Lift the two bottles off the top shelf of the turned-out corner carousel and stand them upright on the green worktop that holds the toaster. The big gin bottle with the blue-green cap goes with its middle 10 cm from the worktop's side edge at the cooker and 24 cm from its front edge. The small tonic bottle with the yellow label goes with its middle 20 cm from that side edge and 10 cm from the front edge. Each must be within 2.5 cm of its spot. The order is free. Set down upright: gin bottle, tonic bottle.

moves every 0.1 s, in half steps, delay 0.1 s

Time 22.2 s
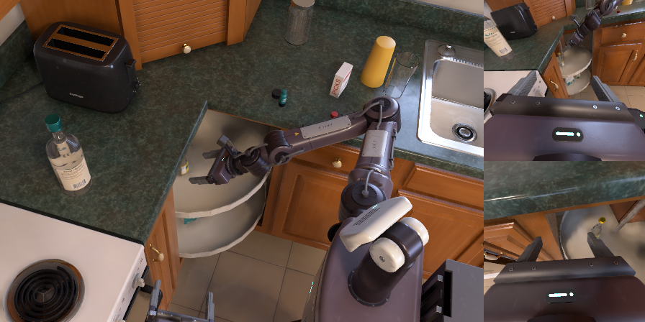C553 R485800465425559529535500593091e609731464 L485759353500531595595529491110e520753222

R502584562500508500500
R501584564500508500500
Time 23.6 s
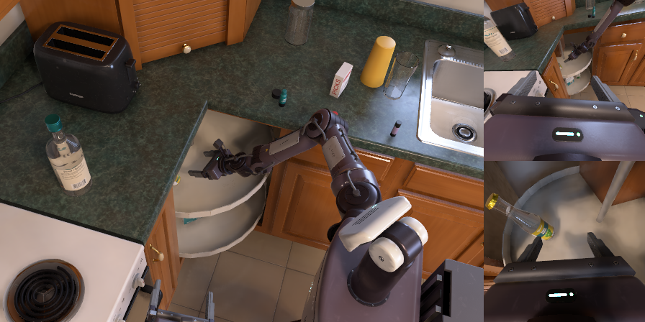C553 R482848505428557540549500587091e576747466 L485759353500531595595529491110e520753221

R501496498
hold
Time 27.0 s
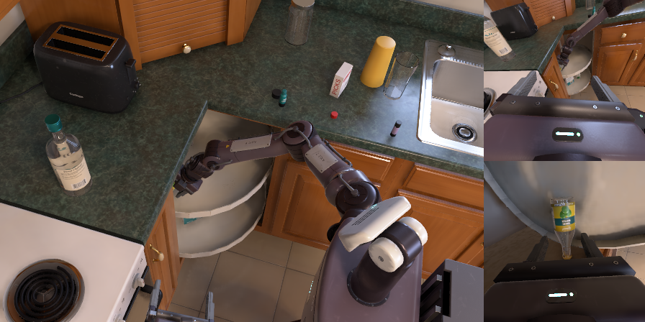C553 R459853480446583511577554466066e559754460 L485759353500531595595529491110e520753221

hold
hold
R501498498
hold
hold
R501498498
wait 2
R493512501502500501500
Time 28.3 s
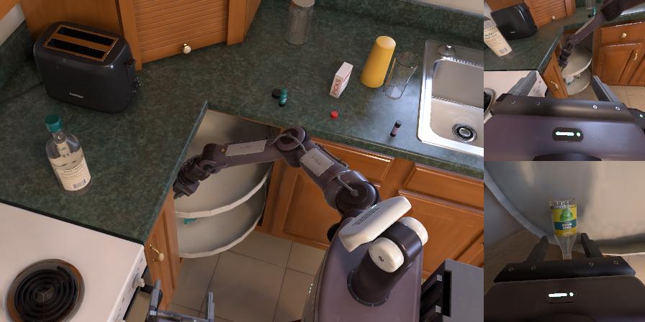C553 R455860481446583513576555466066e552760454 L485759353500531595595529491110e520753221

R485526504
R489520504502502501500
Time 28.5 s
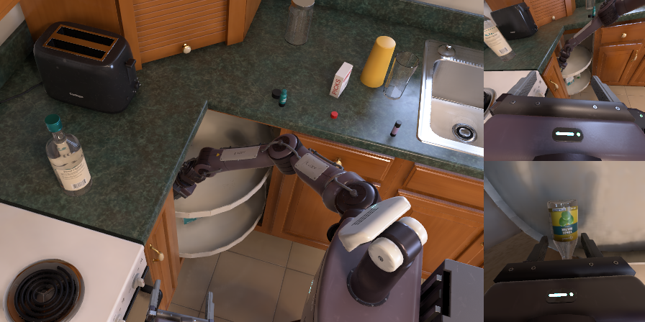C553 R453864482447583514577555466066e548763450 L485759353500531595595529491110e520753221

R492514503
R496506500502500501500
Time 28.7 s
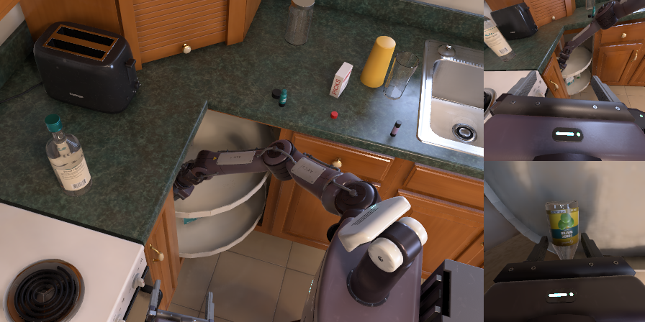C553 R451866483446583514576555466066e545764447 L485759353500531595595529491110e520753221

hold
hold
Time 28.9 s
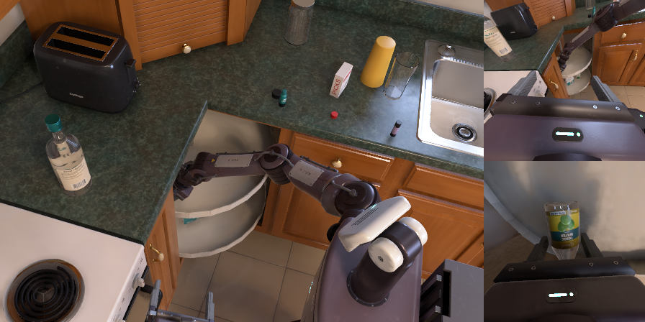C553 R451867483446583515576555466066e545765447 L485759353500531595595529491110e520753221

R504498500500500500460
R503498499500500500460
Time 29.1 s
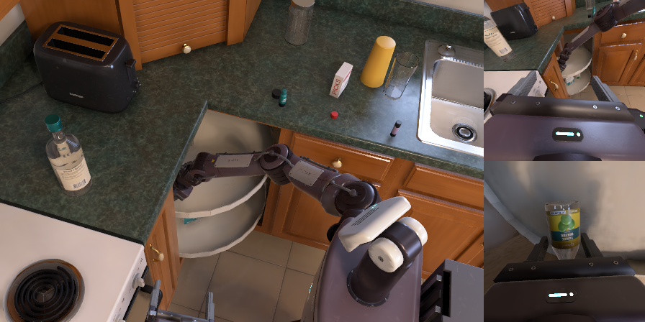C553 R451867483446583515576555466066e545765447 L485759353500531595595529491110e521753221

R503498499500500500460
hold
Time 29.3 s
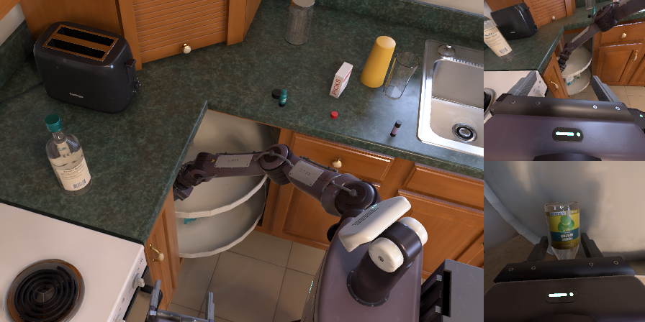C553 R451867483446583515576555466066e545765447 L485759353500531595595529491110e521753221

R503496499
R503496499500500500460
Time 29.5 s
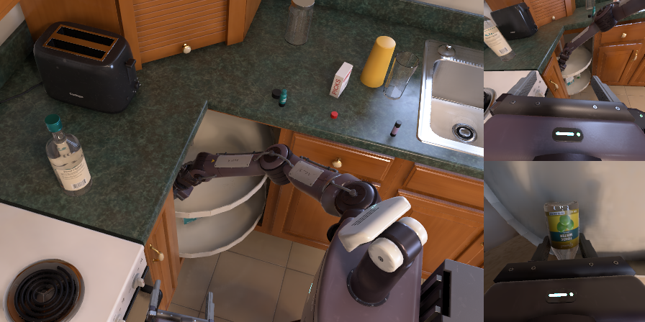C553 R451867483446583515576555466053e545765447 L485759353500531595595529491110e521753221

R503494499500500500490
R508490501500500500490
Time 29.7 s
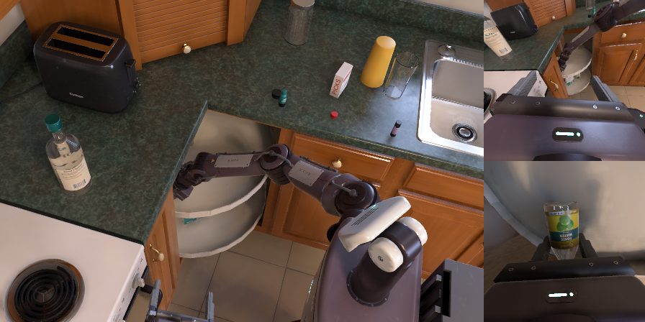C553 R451867483447583515576555466053e545765447 L485759353500531595595529491110e521753221

R513482506502500501490
R518474510
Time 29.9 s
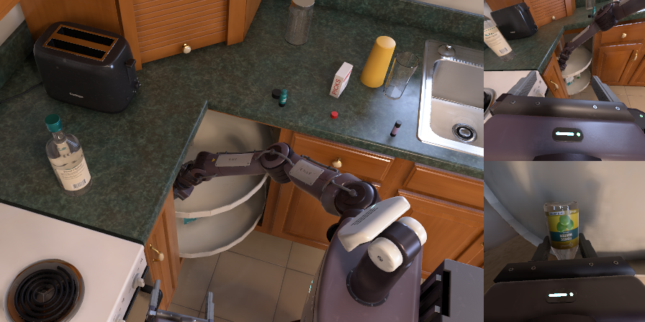C553 R452866483447583515577555466053e546764448 L485759353500531595595529491110e521753221

R520472509
R513480506
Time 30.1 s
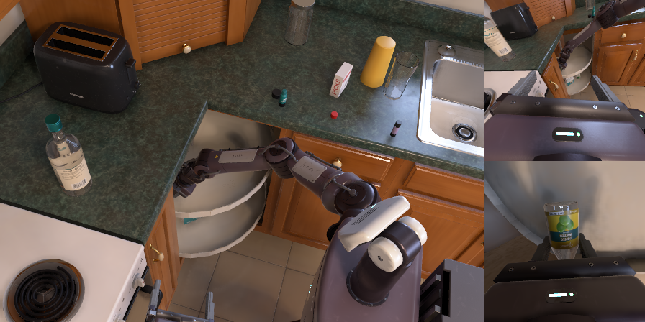C553 R454864485447583515576555467053e549763451 L485759353500531595595529491110e521753221

hold
hold
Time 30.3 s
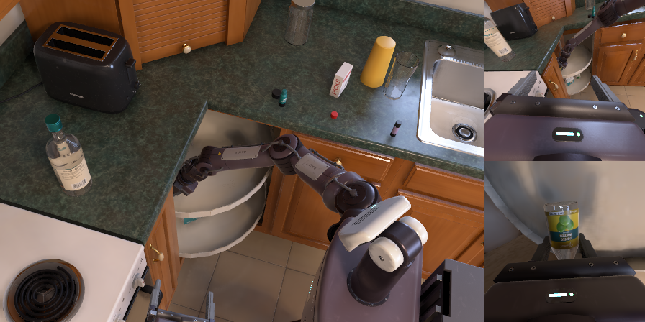C553 R455862485446583515576555467053e551761453 L485759353500531595595529491110e521753221

hold
R503494499
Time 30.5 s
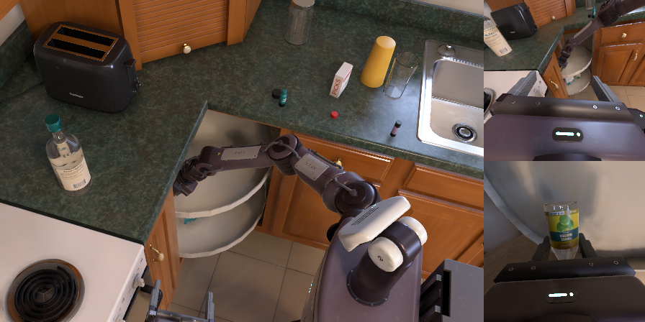C553 R455862485447583515576555467053e551761453 L485759353500531595595529491110e521753221

hold
hold
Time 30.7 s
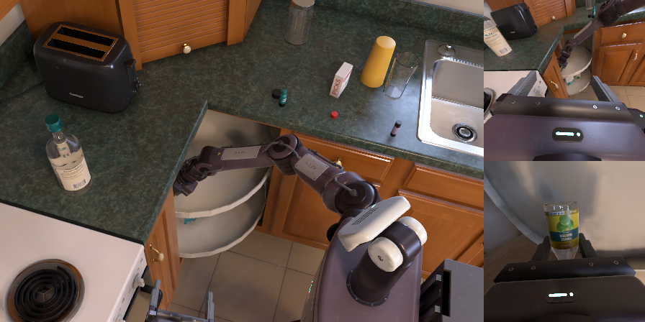C553 R455862485446583515576555467053e551761453 L485759353500531595595529491110e521753221

hold
R515484505498504504500
R530470511498506506500
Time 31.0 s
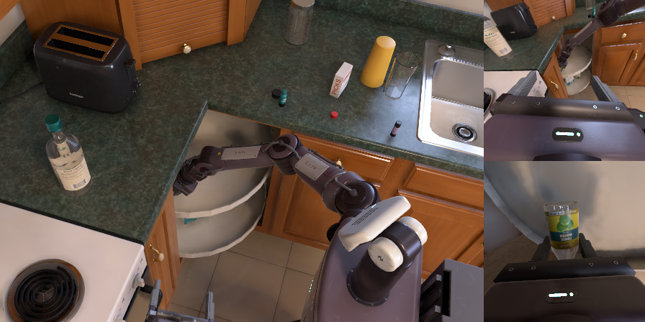C553 R455862485446583515576555467053e551761453 L485759353500531595595529491110e521753221

R550452521496510509500
R563440525494514513500e580458546
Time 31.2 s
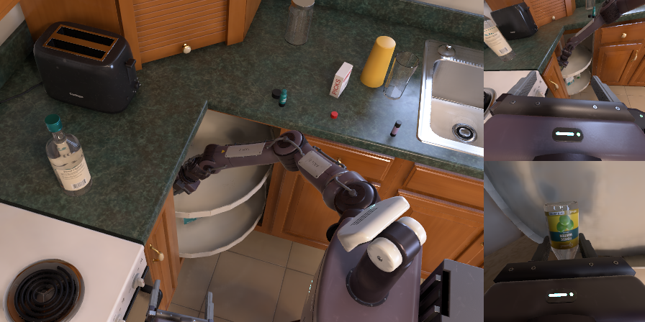C553 R458860487445582516574556464053e556759456 L485759353500531595595529491110e521753221

R573430527494514515500
R574426521494514515500
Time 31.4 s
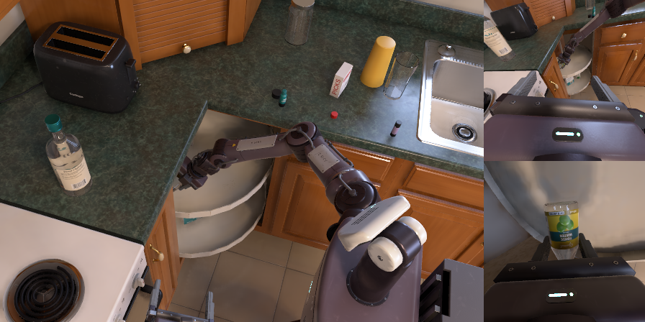C553 R464853490442580517570559459053e565754462 L485759353500531595595529491110e521753221

R571422507492514514500
R566418487492512514500
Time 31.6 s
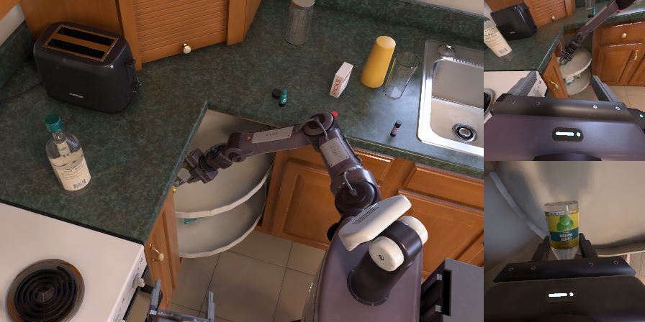C553 R473846492439577519564562454053e576749465 L485759354500531595595529491110e521753221

R557416468491508511500
R552416451489506510500
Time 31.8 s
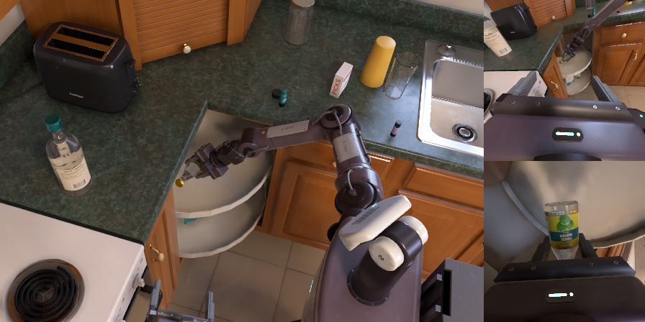C553 R482835491435574519557563448053e592740467 L485759354500531595595529491110e521753221

R544418438489504510500
R538420433490504509500
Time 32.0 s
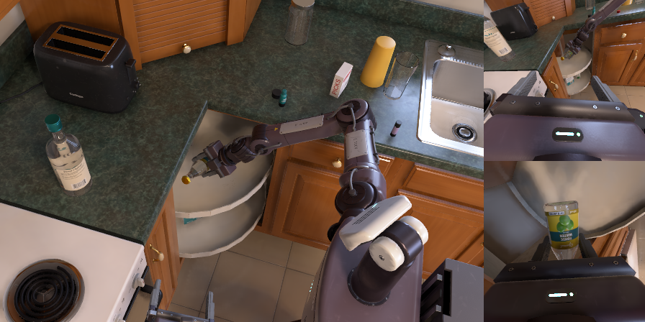C553 R486828486434573518554563445053e596737467 L485759353500531595595529491110e521753221

R530416435489504510500
R523410438488504512500
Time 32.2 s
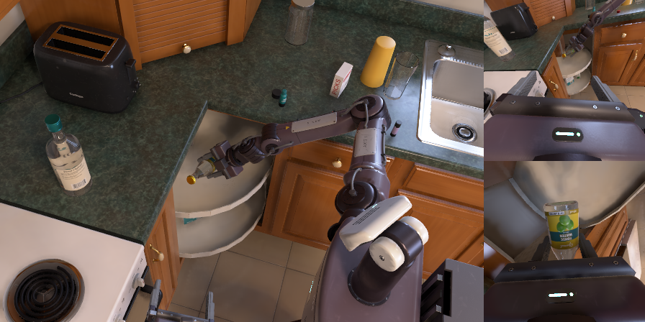C553 R490819479432571516551563441053e604731466 L485759353500531595595529491110e520753221

R513404445488506517500e550474480
R506398450488508519500
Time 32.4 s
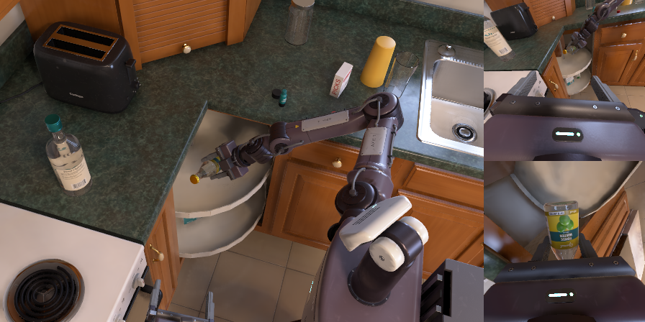C553 R493810473429569514547562438053e610727464 L485759353500531595595529491110e520753221

R497394457487508520500
R487392464486508522500
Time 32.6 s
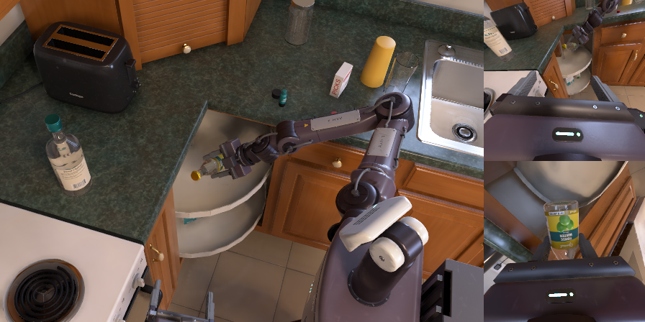C553 R494796466423563513539562432053e618723460 L485759353500531595595529491110e520753222

R480390470484510526500
R476392474484510526500
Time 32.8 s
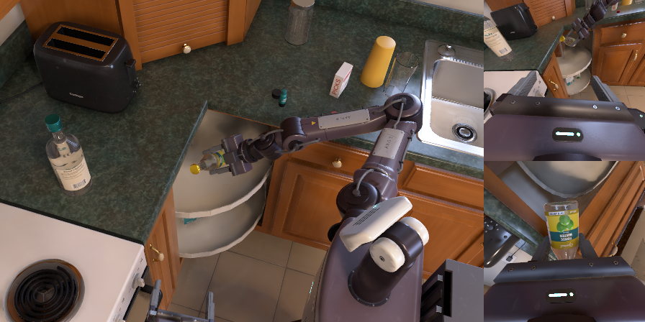C553 R492784463419557513531561427053e622722458 L485759353500531595595529491110e520753222

R471394477484510526500
R465398474482510527500e494516504
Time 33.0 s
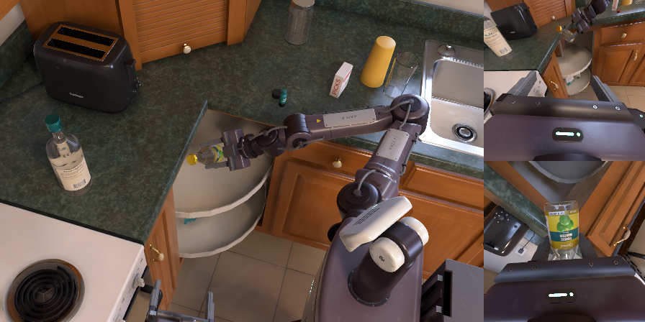C553 R490776461415551513524560424053e623722457 L485759353500531595595529491110e520753222

R457414473477512527500
R449430476475512526500
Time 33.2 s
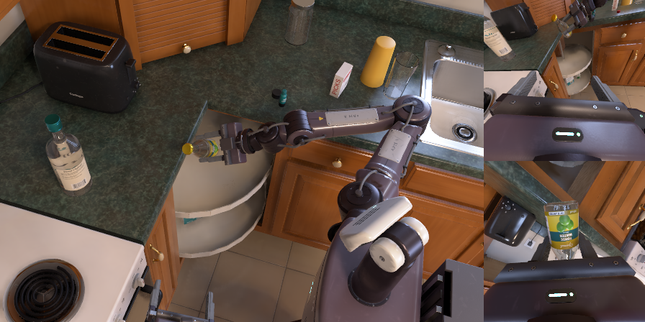C553 R485762457410541513513555417053e621724458 L485759353500531595595529491110e520753222

R444446478476512525500
R442458479477512523500
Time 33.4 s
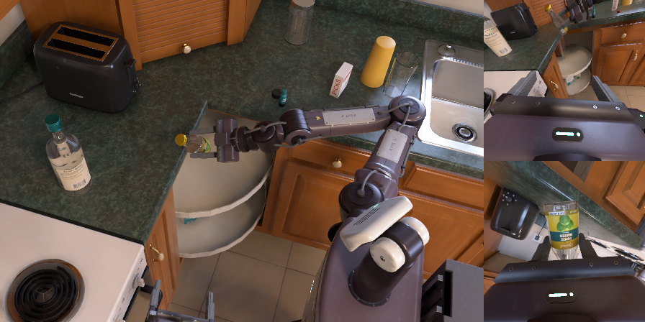C553 R480757455408536513506549413053e619725460 L485759353500531595595529491110e520753222

R437468479475512522500
R433478480473512521500
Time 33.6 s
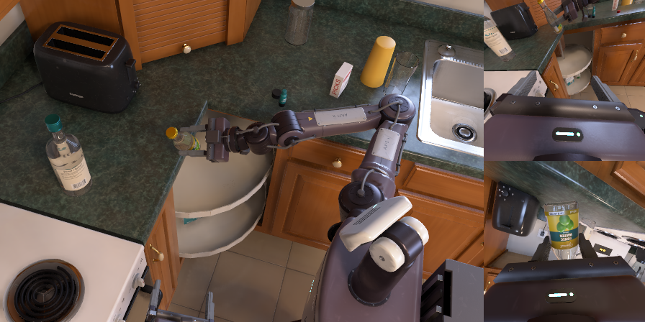C553 R473753453405529515498541409053e613727462 L485759353500531595595529491110e520753222

R430488481473510521500
R430492481473510521500
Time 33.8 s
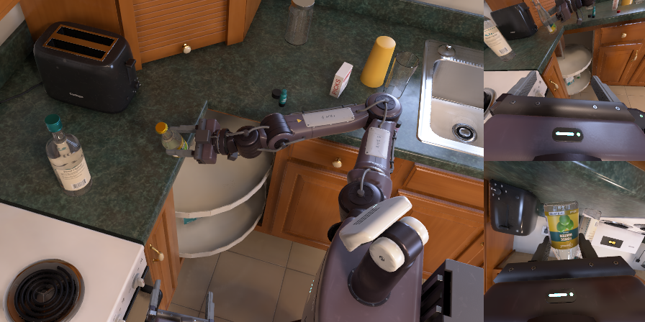C553 R466750451404523517491531405053e605729465 L485759353500531595595529491110e520753221

R432496481473510521500
R435500483474508519500
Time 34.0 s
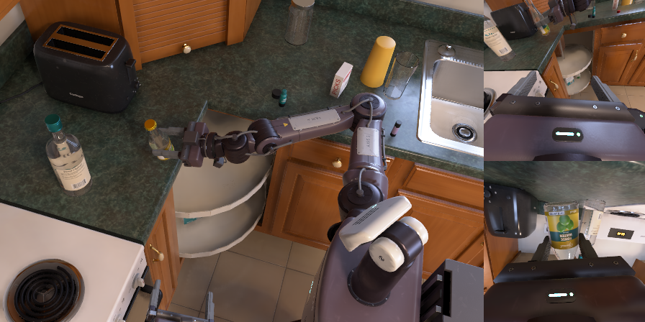C553 R457750450403517518485519403053e596732467 L485759353500531595595529491110e520753221

R449512487480506515500
R465524489486504512500
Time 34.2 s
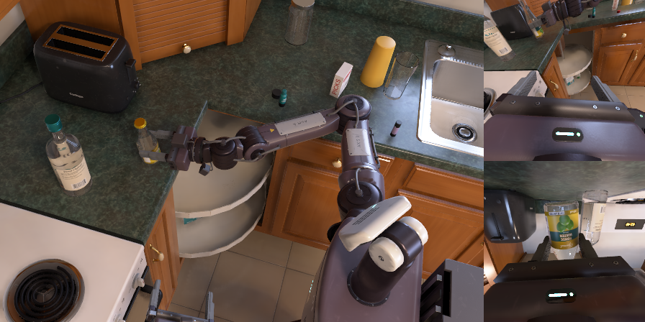C553 R448750447403511520480506402053e585737468 L485759353500531595595529491110e521753221

R483530495492502508500
R494526498
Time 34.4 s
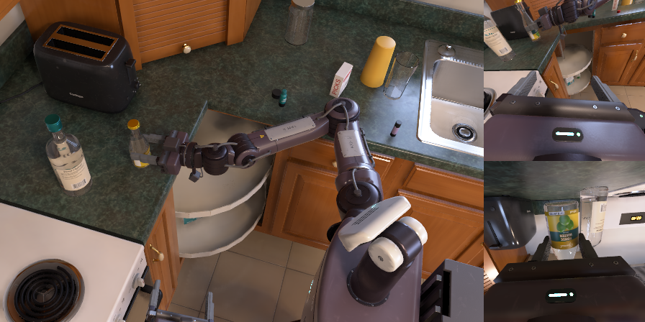C553 R445753447403509521479501402053e583739468 L485759353500531595595529491110e520753221

R501514498
R502502496500500500500
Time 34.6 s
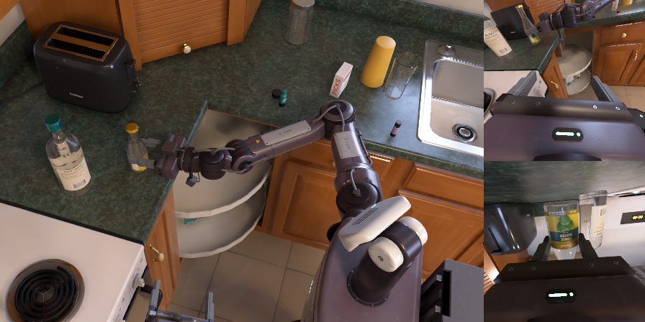C553 R444756447403508521479500402053e581740467 L485759353500531595595529491110e521753221

hold
hold
